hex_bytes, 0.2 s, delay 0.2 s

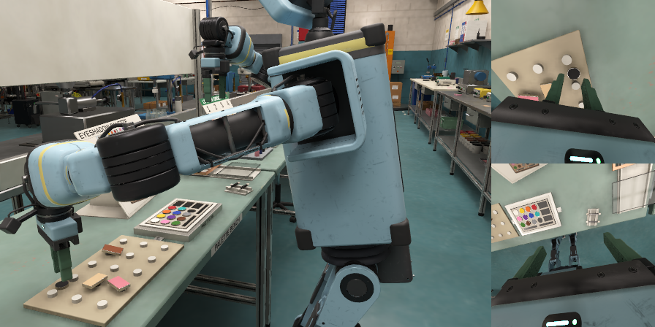R -98 111 1243, 0 100 0, 31 0 95, 110. L -382 420 704, 0 100 0, -67 0 74, 34. Base. Camera 467, 0 26 97, 100 0 0

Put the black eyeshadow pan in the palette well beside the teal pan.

8008008008008008000008027FB859800800800B09800800800
